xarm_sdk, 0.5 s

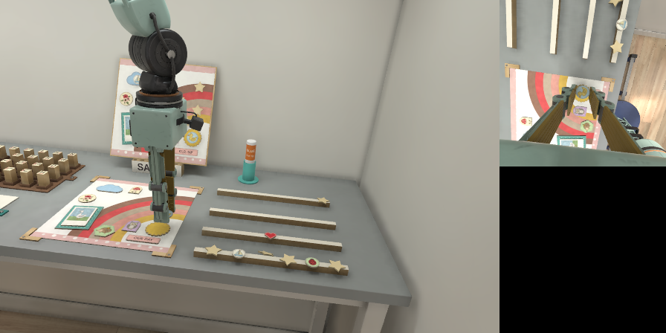R 459 -482 64, 0 -2 -100, -100 2 0, 35. Camera -198 -687 464, 92 3 -39, 6 -99 8
arm.set_servo_cartesian([458.5, -481.8, 64.1, -179.8, -1.2, -91.0])
arm.set_gripper_position(168)

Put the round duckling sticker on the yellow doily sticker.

arm.set_servo_cartesian([458.4, -463.2, 30.3, -180.1, -0.2, -91.1])
arm.set_gripper_position(217)
